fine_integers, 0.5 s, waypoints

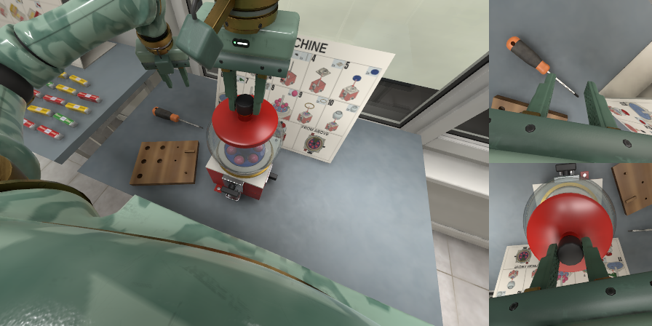R 387 101 275, 1 1 -100, -15 99 1, 31. L 520 371 149, 18 12 -98, 50 -87 -2, 40. Base. Head 21 63. Camera 186 24 478, 42 16 -89, 37 -93 0
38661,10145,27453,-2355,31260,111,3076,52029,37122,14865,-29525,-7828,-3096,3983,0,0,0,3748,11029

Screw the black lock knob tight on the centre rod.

38636,10135,27500,-2369,31264,115,5185,51996,37081,14896,-29521,-7826,-3101,3983,9,0,0,3737,11027
